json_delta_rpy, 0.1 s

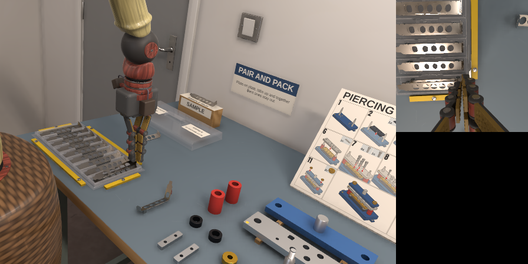R 418 -4 45, 4 0 -100, 100 2 4, 0. Base. Camera -69 -593 485, 70 57 -42, 68 -72 16

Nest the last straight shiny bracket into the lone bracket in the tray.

{"arm": {"position": {"x": 0.5, "y": 0.2, "z": -1.9}, "rotation": {"roll": 0.1, "pitch": -0.2, "yaw": 0.0}}}
